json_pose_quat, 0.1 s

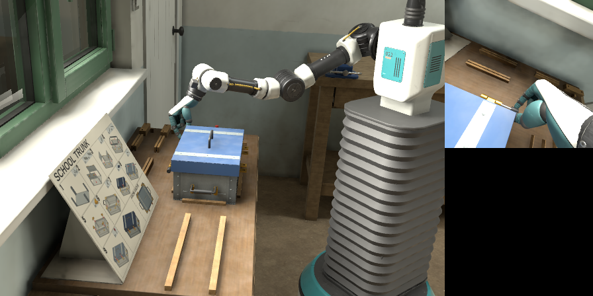R 682 -384 117, 3 35 -94, 71 -66 -22, 3, tips 14 32 126, 16 56 126, 7 44 65, -10 38 59, -21 38 54. Base. Camera 1562 1045 765, -55 -74 -38, -81 58 4
{"arm": {"position": [0.682, -0.384, 0.117], "rotation": [0.156, -0.909, -0.378, -0.081], "gripper": 0.003, "thumb": [0.014, 0.032, 0.126], "index": [0.016, 0.056, 0.126], "middle": [0.007, 0.044, 0.065], "ring": [-0.010, 0.038, 0.059], "little": [-0.021, 0.038, 0.054]}, "base": [0.000, 0.000, 0.000]}

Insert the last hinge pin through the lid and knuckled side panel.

{"arm": {"position": [0.681, -0.384, 0.115], "gripper": 0.009, "thumb": [0.014, 0.026, 0.125], "index": [0.015, 0.062, 0.125], "middle": [0.007, 0.044, 0.066]}}
